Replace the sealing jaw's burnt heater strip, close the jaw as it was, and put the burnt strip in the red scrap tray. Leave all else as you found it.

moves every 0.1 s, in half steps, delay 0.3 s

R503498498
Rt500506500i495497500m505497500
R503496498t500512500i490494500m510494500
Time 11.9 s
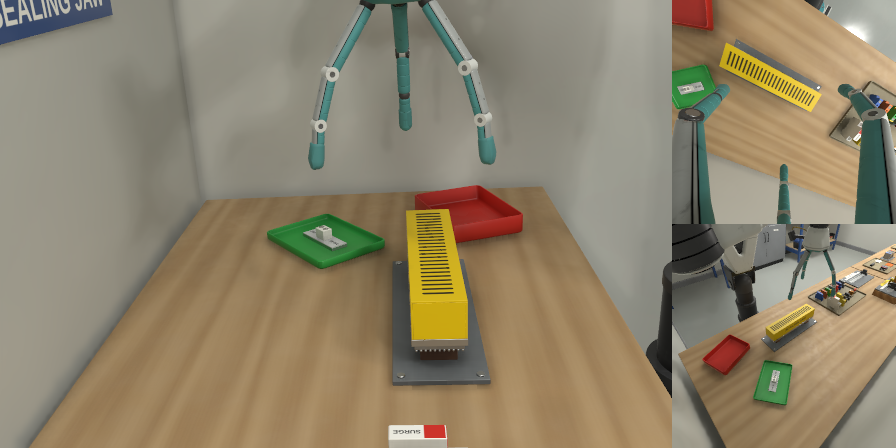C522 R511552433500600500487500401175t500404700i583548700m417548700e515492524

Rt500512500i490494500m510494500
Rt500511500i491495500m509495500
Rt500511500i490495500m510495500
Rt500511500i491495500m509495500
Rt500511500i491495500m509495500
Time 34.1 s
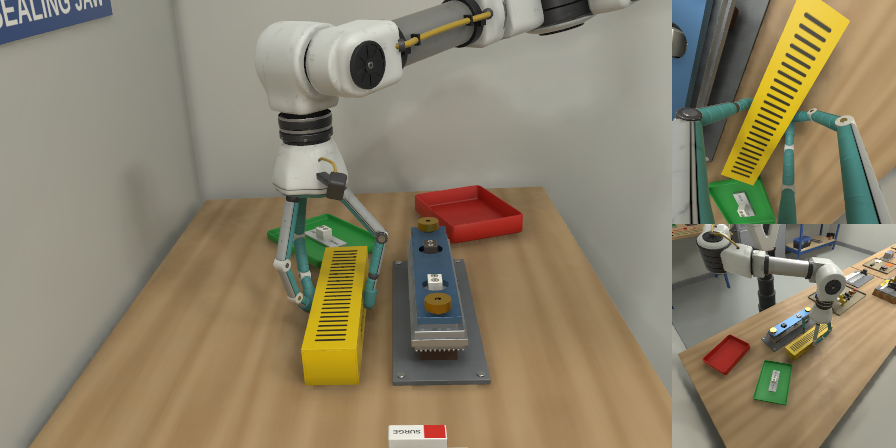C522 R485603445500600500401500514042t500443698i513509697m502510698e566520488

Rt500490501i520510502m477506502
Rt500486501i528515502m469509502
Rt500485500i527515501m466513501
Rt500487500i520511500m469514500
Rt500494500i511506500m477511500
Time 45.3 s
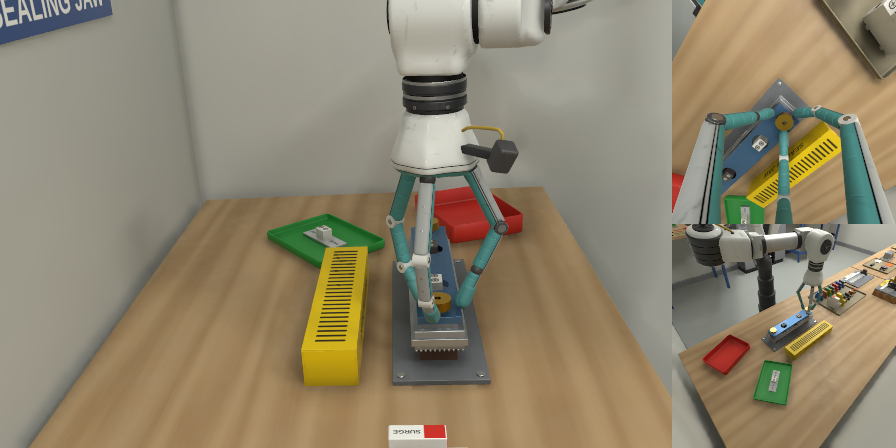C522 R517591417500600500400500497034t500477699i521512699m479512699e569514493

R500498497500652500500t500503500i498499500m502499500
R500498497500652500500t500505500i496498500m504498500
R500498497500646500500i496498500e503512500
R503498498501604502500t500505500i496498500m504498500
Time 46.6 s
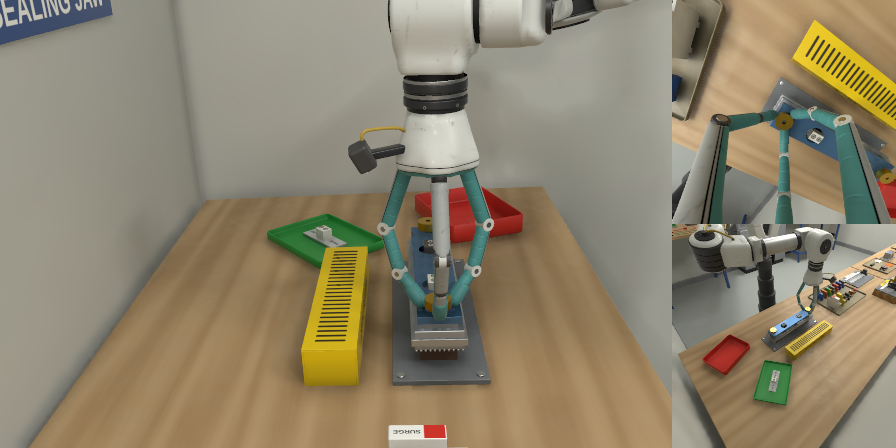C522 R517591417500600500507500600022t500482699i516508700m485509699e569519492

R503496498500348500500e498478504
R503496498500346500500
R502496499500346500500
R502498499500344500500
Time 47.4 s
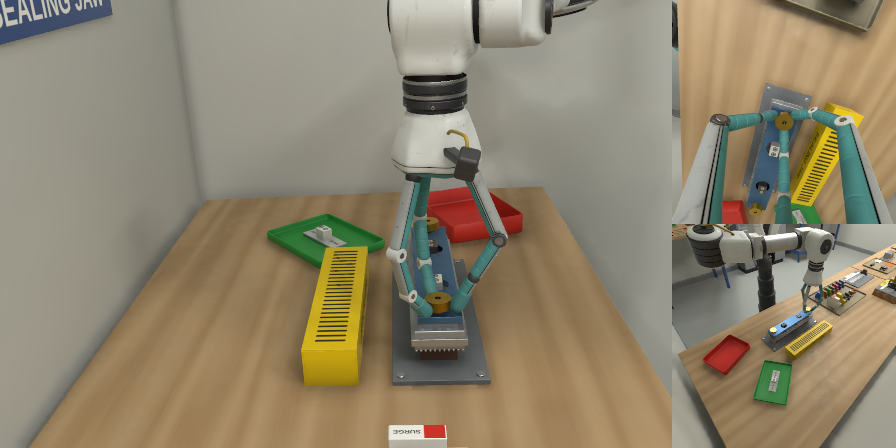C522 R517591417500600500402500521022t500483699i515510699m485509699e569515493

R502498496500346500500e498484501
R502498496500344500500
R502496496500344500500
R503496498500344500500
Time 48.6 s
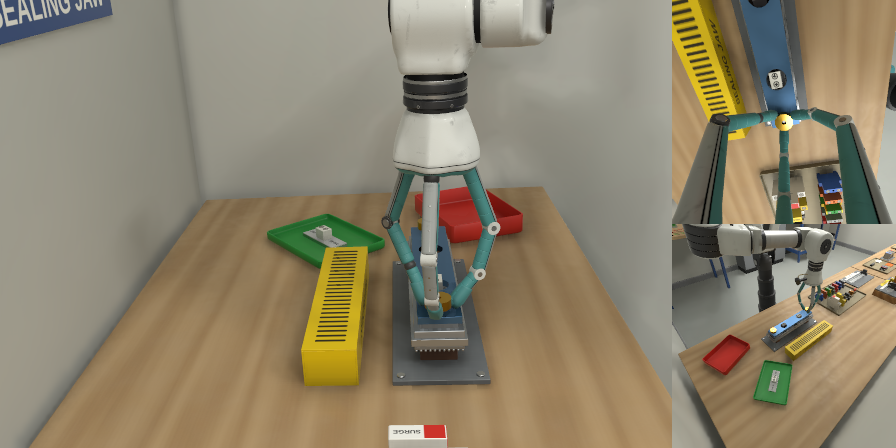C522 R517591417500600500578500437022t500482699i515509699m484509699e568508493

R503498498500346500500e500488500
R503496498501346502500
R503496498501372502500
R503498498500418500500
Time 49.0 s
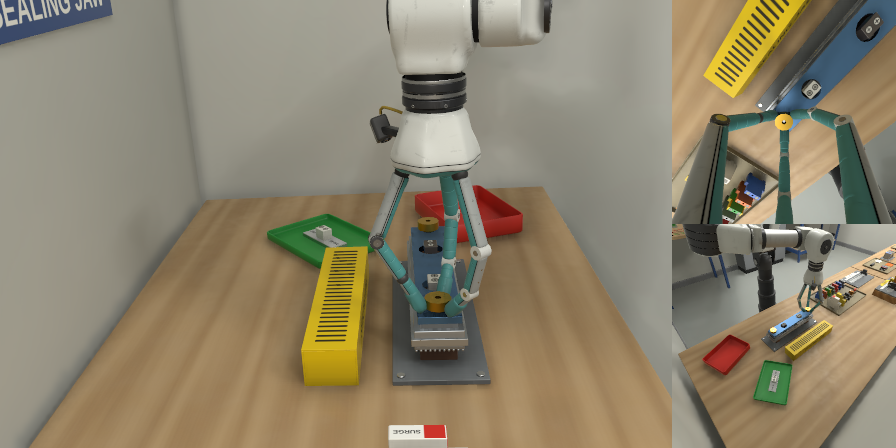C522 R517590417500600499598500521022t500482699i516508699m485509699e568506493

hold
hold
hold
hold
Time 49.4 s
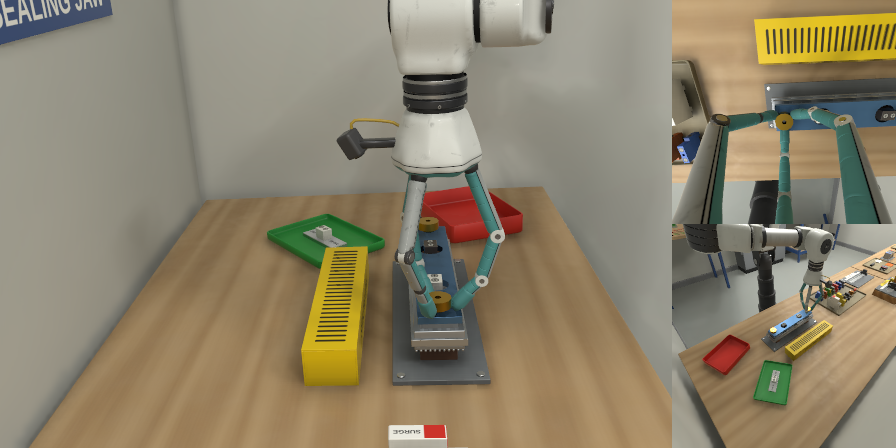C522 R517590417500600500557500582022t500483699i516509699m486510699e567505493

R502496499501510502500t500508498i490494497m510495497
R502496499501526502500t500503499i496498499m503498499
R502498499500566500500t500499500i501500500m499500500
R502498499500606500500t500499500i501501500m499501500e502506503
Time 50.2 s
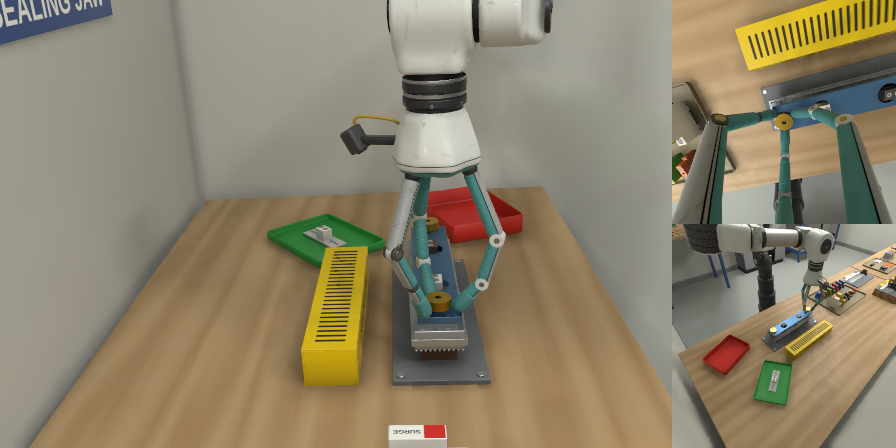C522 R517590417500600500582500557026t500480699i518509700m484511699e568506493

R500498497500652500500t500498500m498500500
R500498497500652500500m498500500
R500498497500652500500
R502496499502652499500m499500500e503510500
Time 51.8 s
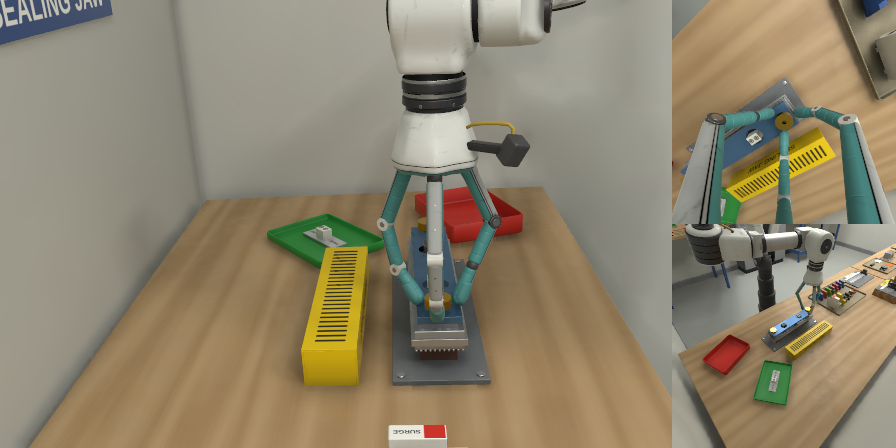C522 R517590417500600500403500475034t500477699i521512700m480512699e568513493

R500498497500652500500e506518501
R502498496500652500500t500503500i497498500m502498500
R502498496500652500500t500505500i495497500m504497500e504516499
R503498498500644500500t500505500
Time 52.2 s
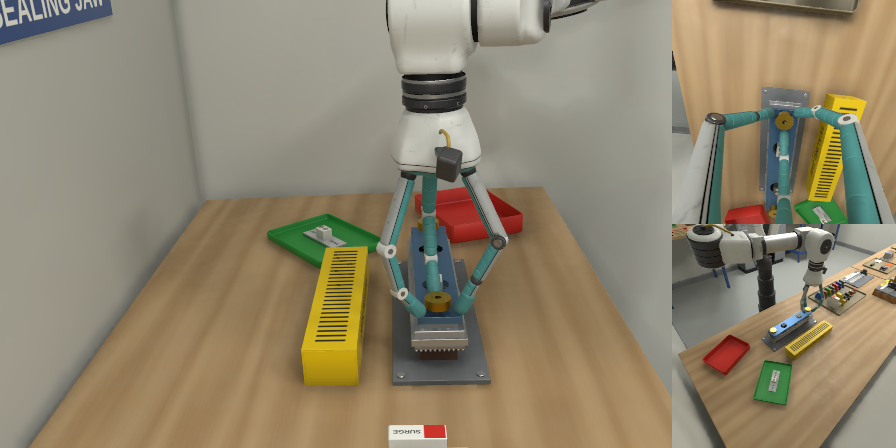C522 R517590417500600500413500549034t500477699i521512700m480512699e569516493

R502498499501604502500t500505500i495497500m504498500
R502498499501558502500t500501500i499500500m504498500
Rm504498500
Rt500505499i494497498m504497499
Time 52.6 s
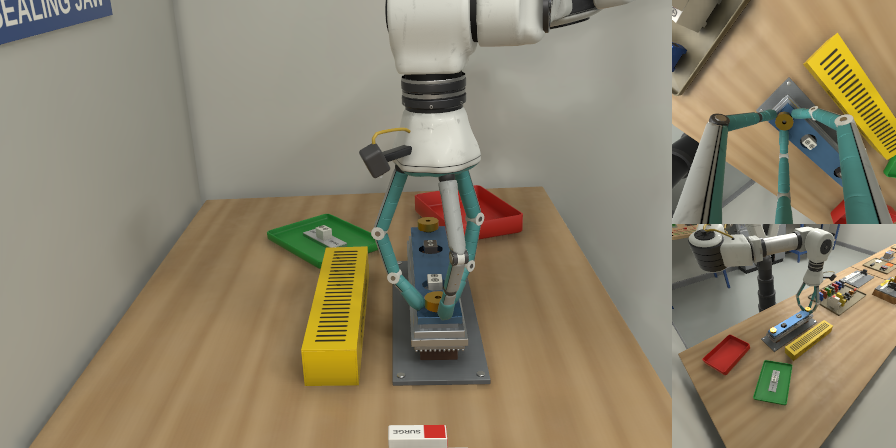C522 R517590417500600500490501600026t500481700i517510700m483510699e569519492

Rt500510497i488493496m508494497
Rm508494496
R502498499500472500500m509494496
R503498498500426500500e500488503
R503496498500382500500
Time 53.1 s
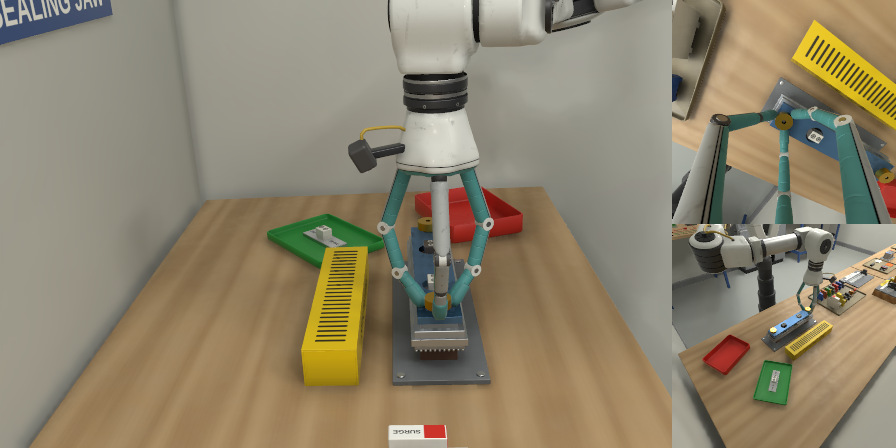C522 R517590417500600500506500600023t500482700i516509700m485509700e570520492

R503496498502356499500
R503496498502348499500e498480504
R502496499500346500500
R502496499500346500500t500509497i489491495m510494496
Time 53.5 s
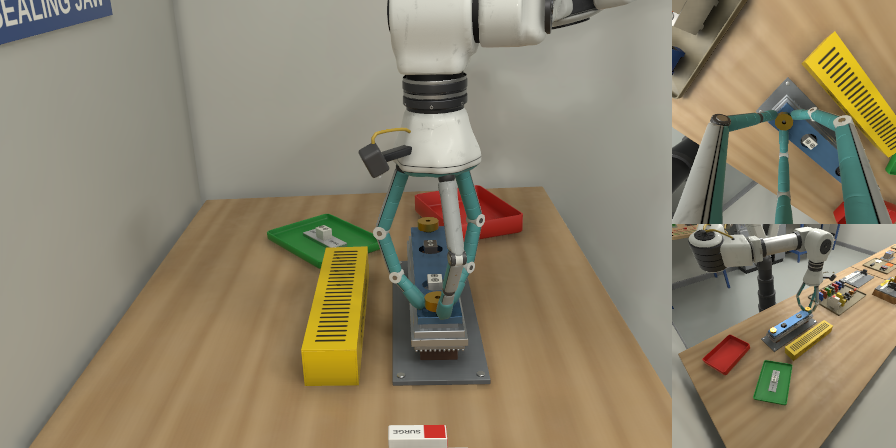C522 R517590417500600500474500597022t500482699i515510700m485509699e569519492

R502498499500346500500t500508498i491492497m509495497e501484504
R502496499500344500500
R503496498500344500500
R503498498500344500500e500484503
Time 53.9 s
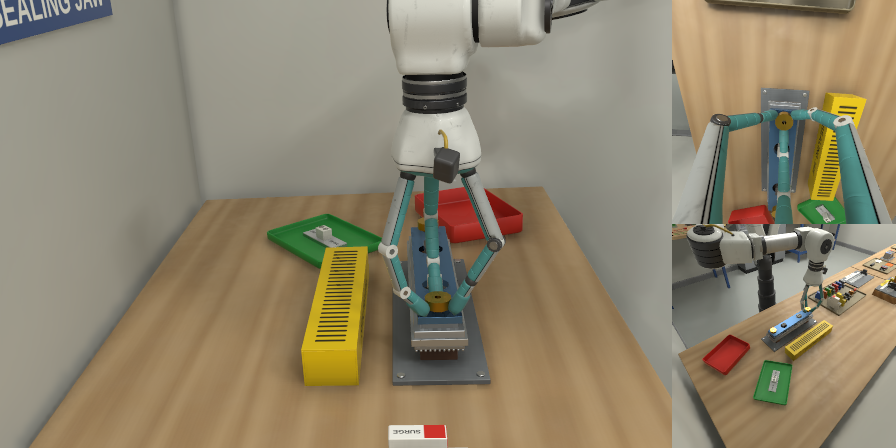C522 R517590417500600500409500542022t500483699i515510700m485509699e569516493

R503498498500346500500
R500496497500346500500i491491496m510494497
R502498499502346499500e498486501
R502496499501344502500
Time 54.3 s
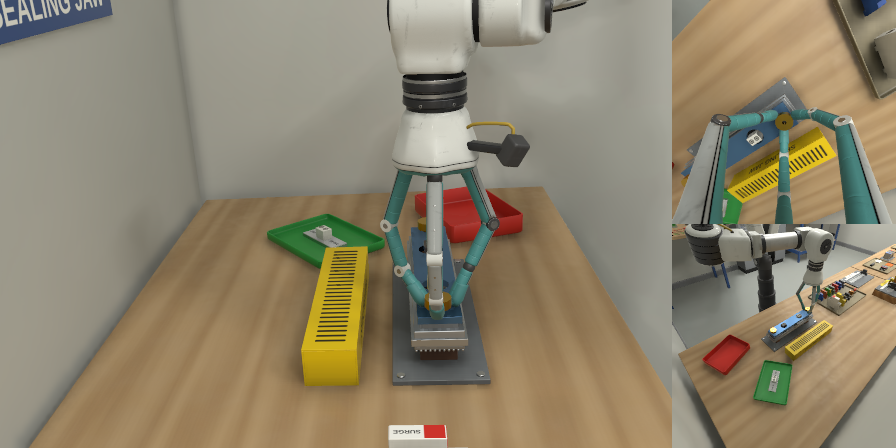C522 R517590417500600500410500456022t500483699i515510700m484509699e569513493

R503496498501344502500
R503498498500344500500e500484503
R503498498500346500500
R500496497502346499500
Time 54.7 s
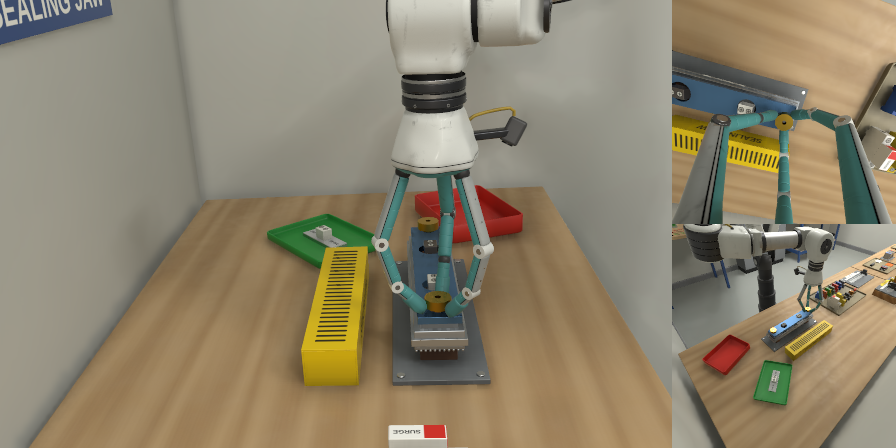C522 R517590417500600500478500402022t500483699i515509700m484509699e568511493

R502496499500346500500i493492496
R503498498500344500500e500488500
R503498498500344500500
R503496498500346500500
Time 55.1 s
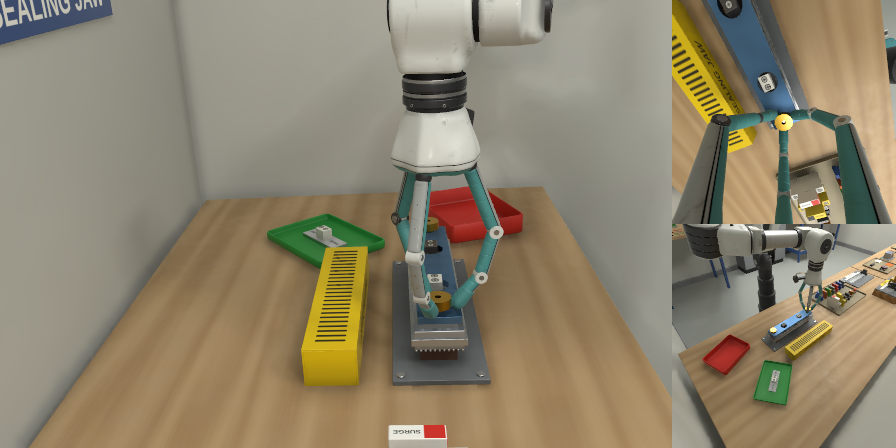C522 R517590417500600500562500421022t500482700i515509700m484509700e568508493

R503498498500346500500t500510497i491491497m511495496e500484503
R502496499500346500500t500509497i492492497m510496496
R502496499500344500500
R502496499500372500500m509495497
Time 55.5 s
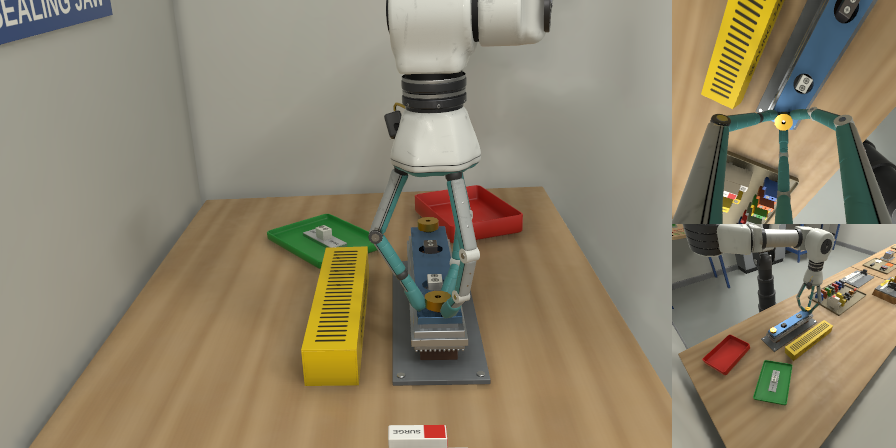C522 R517590417500600500600500499022t500482700i515508699m485508699e568507493

R502498499500418500500i491493497m508495497
hold
hold
hold
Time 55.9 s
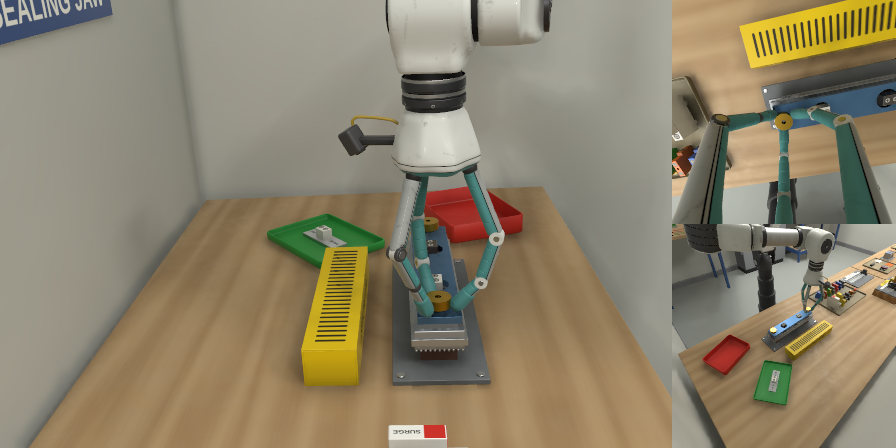C522 R517590417501600500566500575022t500482699i516508699m485509699e567505493

hold
R503496498500510500500t500507498i494495498m506496498
R503496498500526500500t500502499i498498499m502499499
R503496498501566502500t500499500i501500500m499500500
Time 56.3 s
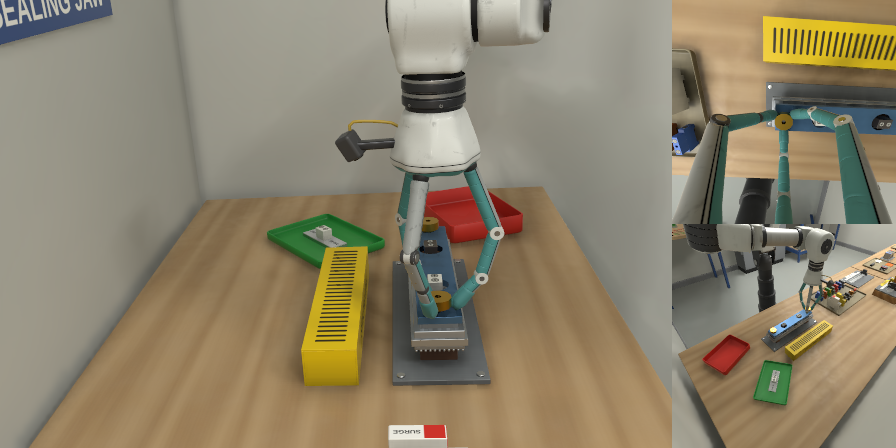C522 R517590417500600500553500585022t500482699i516508699m485508699e567505493

R500498497501606502500t500499500i501501500m498500500e501502502
R500498497501636502500t500498500i501502500m498501500
R500498497500648500500t500498500i501502500m498501500
R503498498500652500500t500497500i503502500m497502500
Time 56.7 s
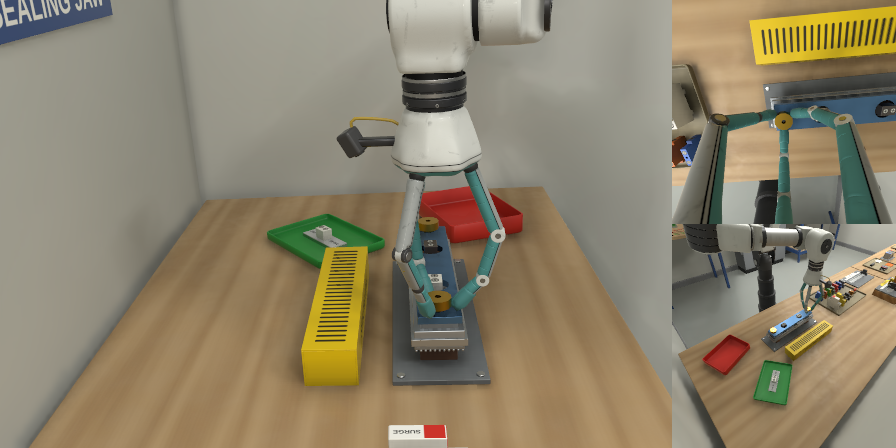C522 R518590417500600500570500572025t500480700i518508700m484509699e567505493

R502498499500652500500i503502500
R502498499500652500500e504510502
R503498498500652500500t500499500
R500496497500652500500
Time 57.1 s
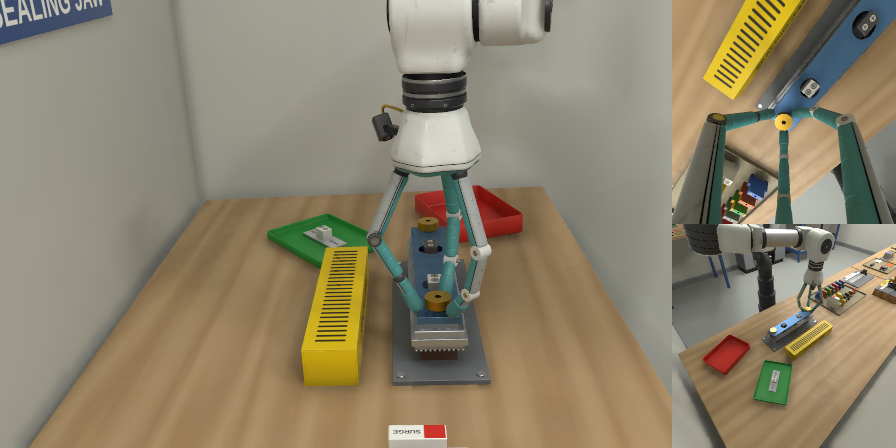C522 R517590417500600500600500496031t500477700i520510700m481511699e567506493

R502498496500652500500
R500498497500652500500e503512500
R502498499500652500500
R502496499501652502500
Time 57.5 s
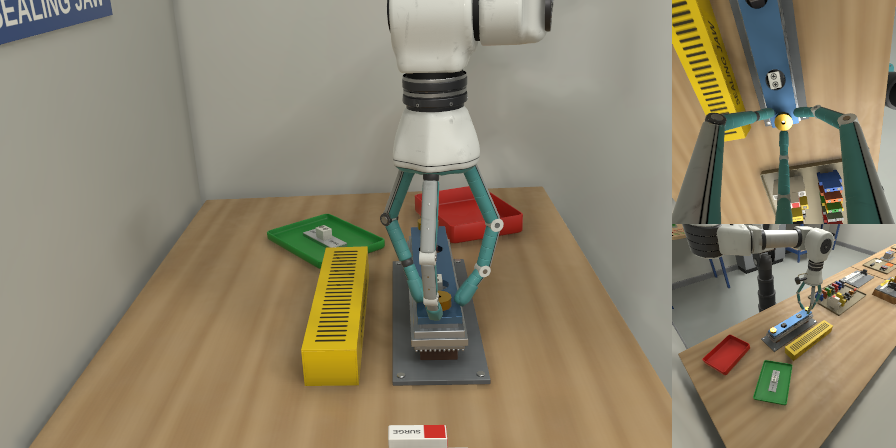C522 R517590417500600500561500421034t500476700i521511700m480511699e568508493

R503498498500654500500e503514500
R503500498500654500500
R500498497500652500500
R500498497500652500500e501508502
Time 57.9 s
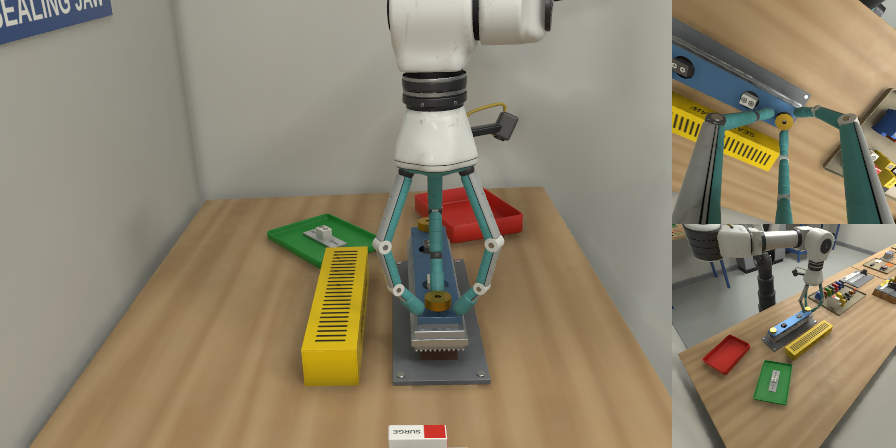C522 R517590417500600500478500402034t500476700i521511700m480511699e568510493

R500498497500652500500
R503498498500652500500
R503496498500652500500
R503498498500652500500
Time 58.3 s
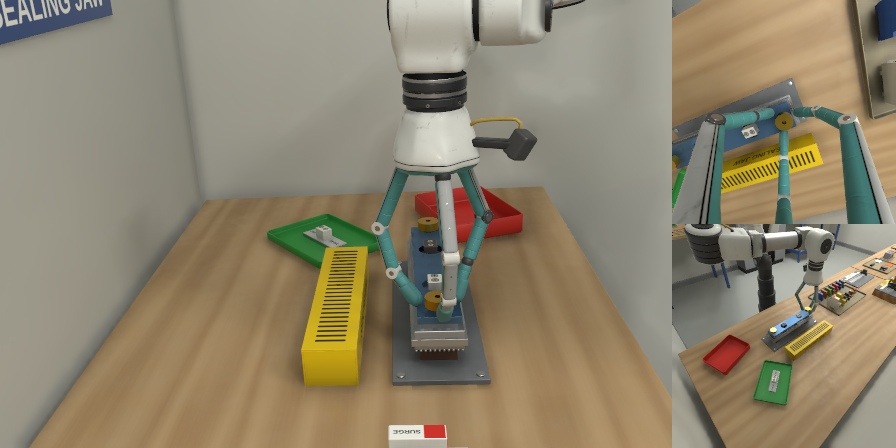C522 R517590417500600500411500455034t500476700i521511700m480511699e568513493

R502498499500652500500e506514501
R500498497500652500500
R500496497500652500500t500503500i497499500m502499500
R503498498500652500500t500505500i495498500m504498500
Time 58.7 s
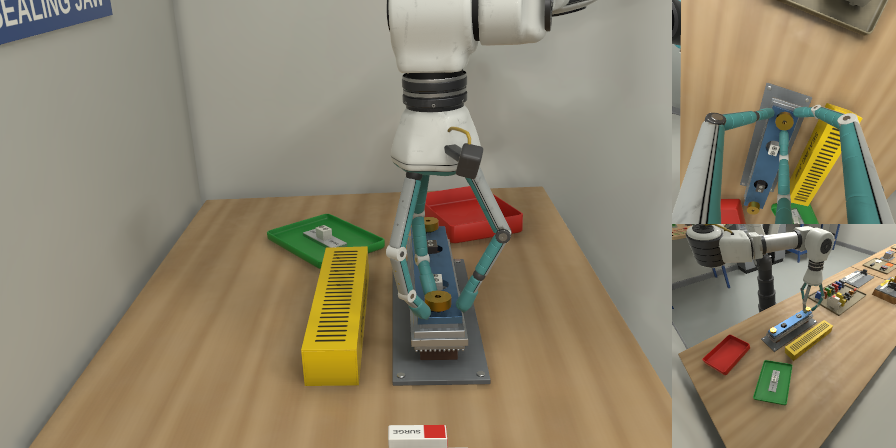C522 R517590417500600500404500529034t500476700i521511700m480511699e569515493

R503498498500644500500t500505500i495498500e506518501
R503498498501604502500t500505500i495497500m504498500
R502498499501558502500t500501500i499500500m504498501
Rm504498500
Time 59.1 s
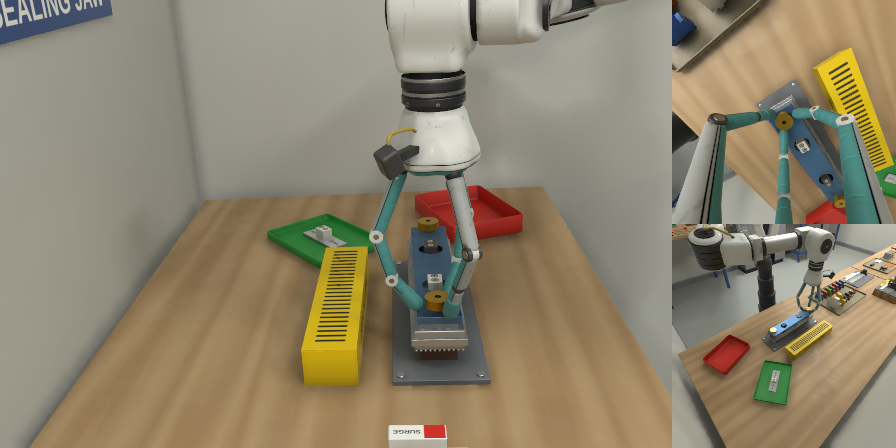C522 R517590417500600500471500596027t500480700i518510700m483510699e569518492

R502498499t500504499i493497498m503497499
Rt500509497i488493496m508495496
Rt500510497i488493496m508495496
R500498497500472500500m509495496
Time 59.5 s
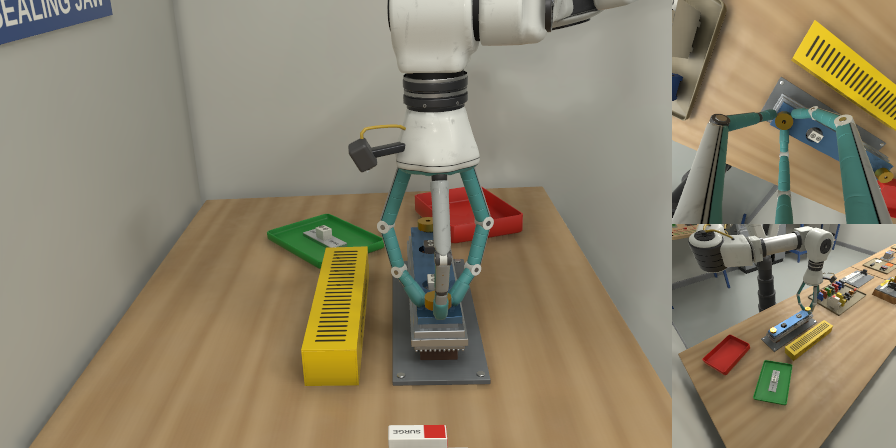C522 R517590417500600500506500600025t500481700i517510700m485509700e570519492

R500498497500426500500
R502496499500382500500e498482504
R503496498500356500500i491492497
R503496498500348500500
R503496498500346500500
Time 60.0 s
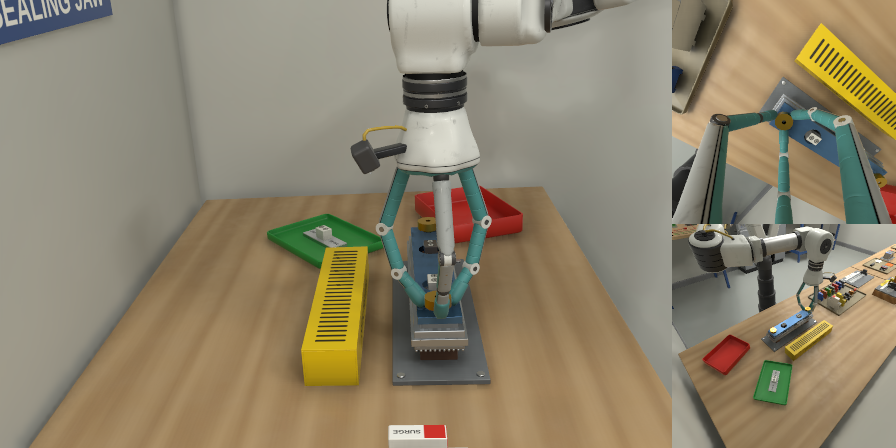C522 R517590417500600500492500600022t500482699i515510700m485508699e569519492

R503498498500346500500e498482501
R503498498500344500500
R500496497500344500500
R502498499500344500500i491491496m510495497
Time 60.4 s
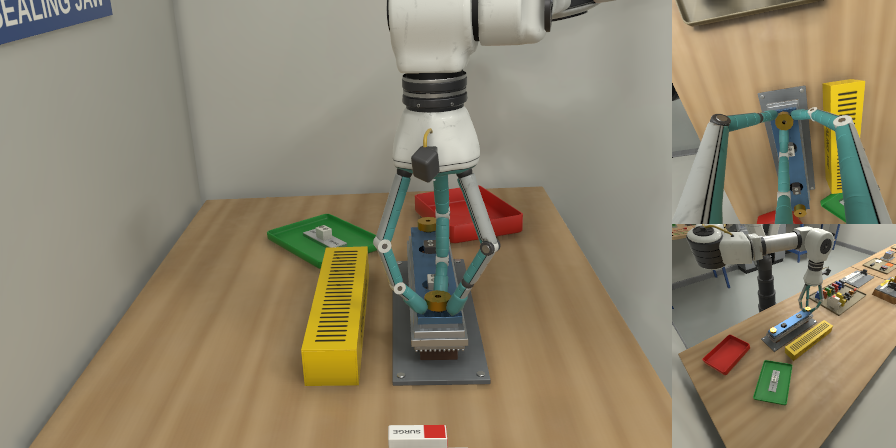C522 R517590417500600500421500561022t500483699i515510700m485509699e569516493

R500496497500346500500e498484501
R503496498501346502500
R503496498501346502500
R503498498501344502500e498484501
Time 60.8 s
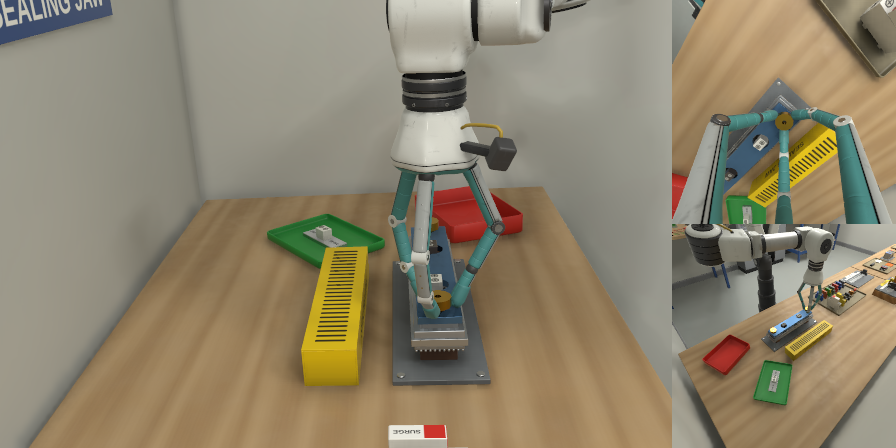C522 R517590417500600500403500476022t500483699i515510700m485509699e569514493

R503498498502344499500
R503496498502344499500
R503498498500346500500
R503496498500346500500i491491496m512495496e500484503
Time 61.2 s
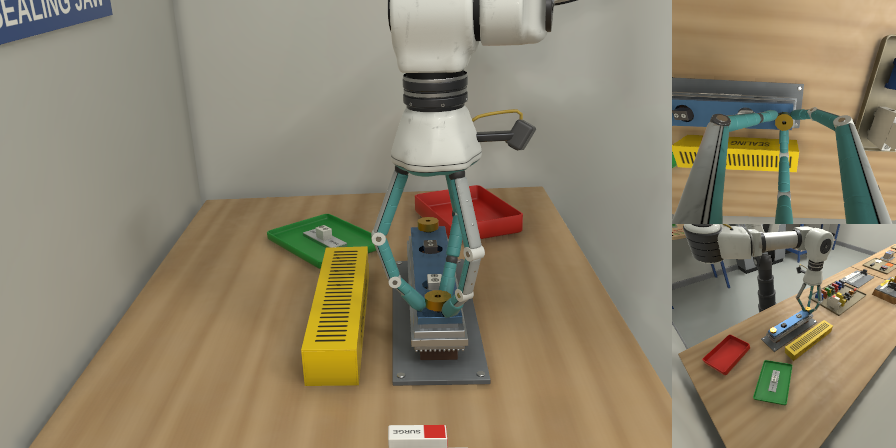C522 R517590417500600500457500410022t500483699i515509700m485509699e568511493

R503496498500346500500t500509497i490490495m513494495
R503496498500346500500t500511497i489489495m514493495
R502496499500344500500i488489495m515493495
R502496499500344500500e501488502
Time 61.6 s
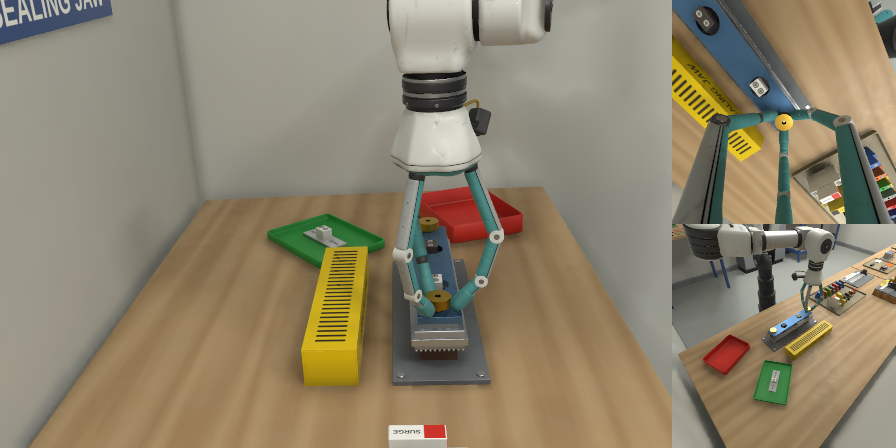C522 R517590417500600500543500410022t500482699i515509700m484509699e568509493

R502496499500344500500t500510497i490491496m512495496
R502496499501346502500t500509498i492492497m511496497
R502498499500346500500t500508498m510496497e501490502
R502498499500346500500
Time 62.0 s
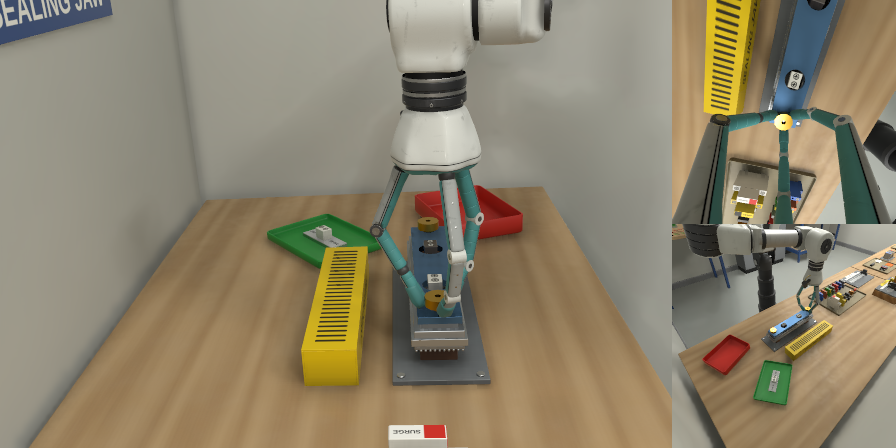C522 R517590417500600500597500477022t500482699i515508699m485508699e568507493

R502498499500372500500
R502498499500418500500
Rt500509497i491492496m510495496
hold
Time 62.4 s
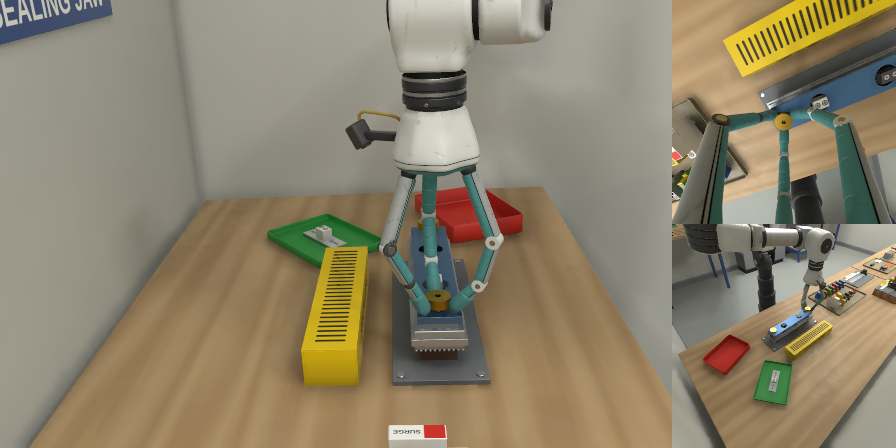C522 R517590417500600500586500552022t500482700i516508700m485509699e567505493

hold
hold
R502496496500510500500t500507498i493494497m507496497
R502496496500526500500t500502499i498498499m502499499
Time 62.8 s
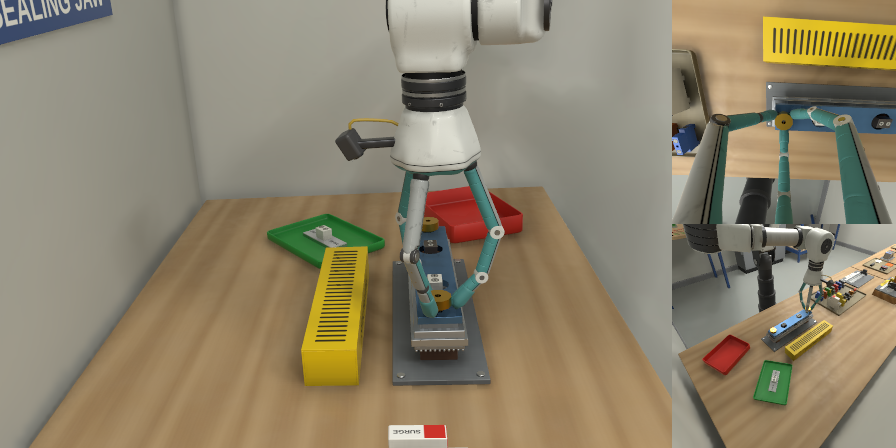C522 R517590417500600500553500585022t500482699i516508699m485509699e567505493

R502496496500566500500t500499500i501500500m499500500e502502503
R502498499501606502500t500499500i501501500m499500500
R502498499501636502500t500498500i501501500m498500500e502504503
R502498499500648500500t500498500i501502500m498501500
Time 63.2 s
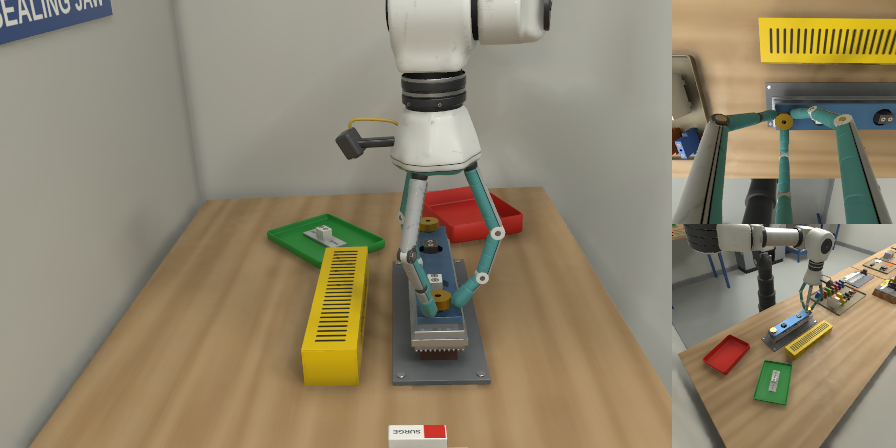C522 R517590417501600500560500580024t500481699i517508700m485510699e567505493

R502498499500652500500t500496500i503502500m497502500
R502498496500652500500t500497500
R502498496500652500500i502502500e503512500
R503498498500652500500m499500500
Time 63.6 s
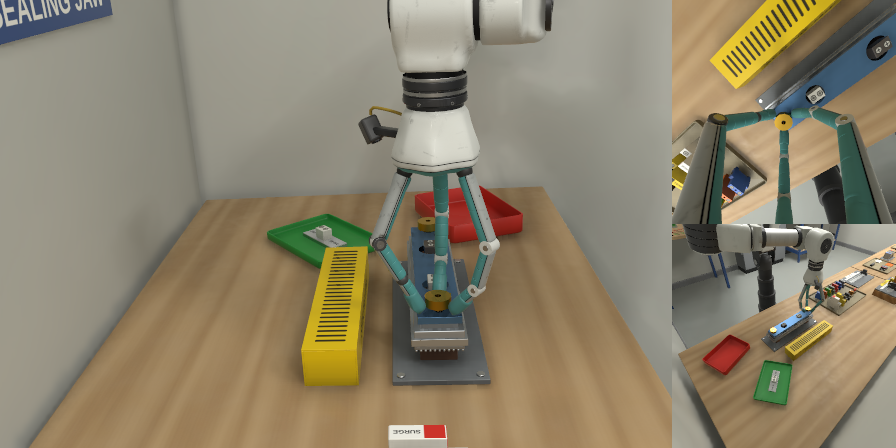C522 R517590417500600500596500528028t500479699i518509700m483510699e567506493

R502496499500652500500i500501500
R502498499500652500500m499500500e501508502
R500498497500652500500
R500498497500652500500
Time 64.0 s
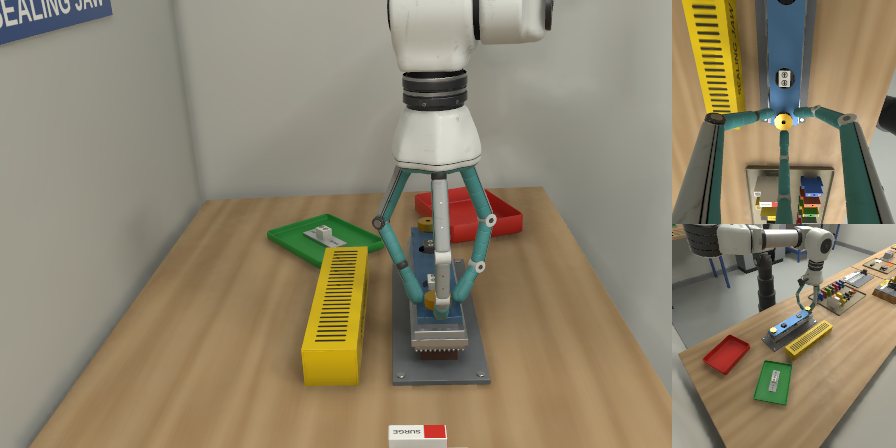C522 R517590417500600500577500436034t500476699i521512700m480512699e568508493

R502498496500652500500
R503498498502652499500
R502498499500652500500e503510500
R502498499500652500500
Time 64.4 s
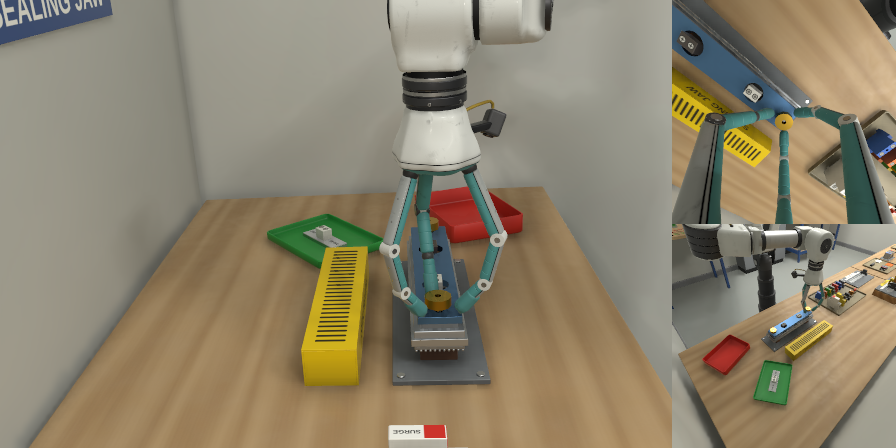C522 R517590417500600500511500401034t500476699i521512700m480512699e568509493

R502498499500652500500
R503498498500652500500
R502498496500652500500e504512502
R502498496500652500500
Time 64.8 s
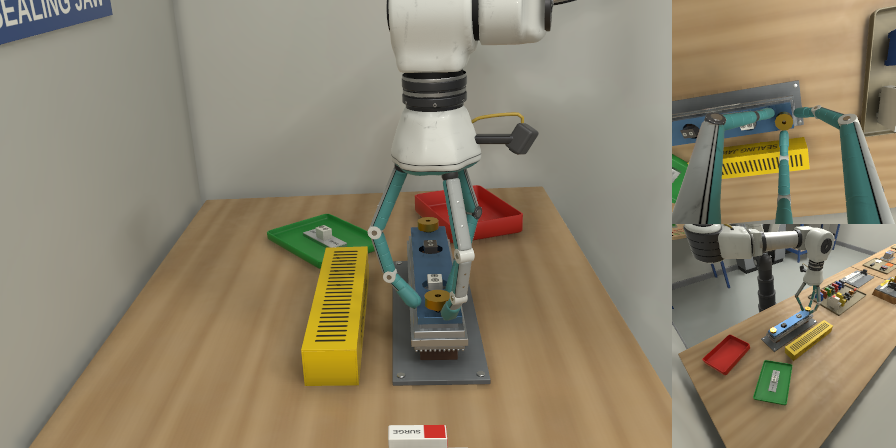C522 R517590417500600500423500436034t500476699i521512700m480512699e568512493

R500496497500652500500
R502498499500652500500t500502500i497498500m502499500
R502498499500652500500t500505500i495497500m503498500e506516501
R502498499500644500500m503498500
